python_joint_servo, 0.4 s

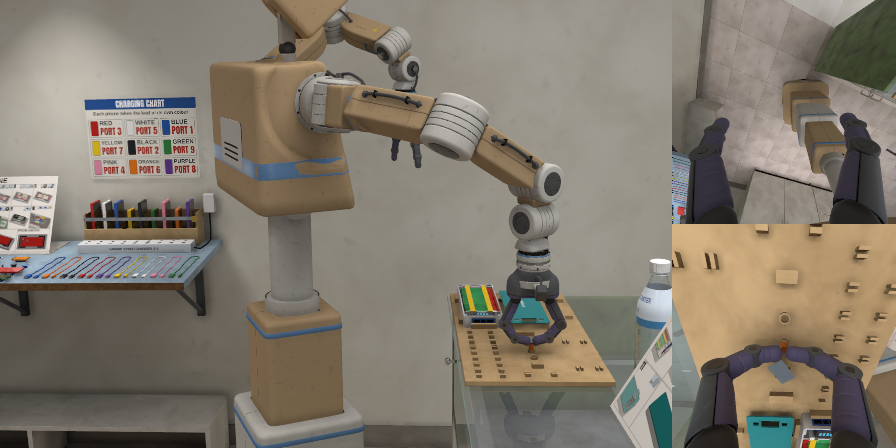R joints 84 74 -116 88 -58 -1 -51, 296 -538 23, 0 0 -100, -91 42 0, 2, tips 0 -10 130, 0 9 130. L joints 130 21 -127 103 -62 32 -103, 396 218 267, 0 0 -100, 0 -100 0, 126, tips 0 75 146, 0 -74 147. Torso joints 746. Base. Camera -525 -1775 580, 33 92 -22, 94 -35 -3
right.servo_j([1.459, 1.292, -2.022, 1.544, -1.011, -0.021, -0.883])
right.gripper.move(0.002)
right.move_thumb(0.000, -0.010, 0.130)
right.move_index(0.000, 0.009, 0.130)
left.servo_j([2.275, 0.369, -2.222, 1.790, -1.079, 0.557, -1.798])
left.gripper.move(0.126)
left.move_thumb(0.000, 0.075, 0.146)
left.move_index(0.000, -0.074, 0.147)
torso.move(0.746)
base.move(0.000, 0.000, 0.000)

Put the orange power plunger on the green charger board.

right.servo_j([1.471, 1.299, -2.017, 1.552, -1.027, -0.022, -0.883])
right.gripper.move(0.000)
right.move_thumb(0.000, -0.007, 0.128)
right.move_index(0.000, 0.006, 0.129)
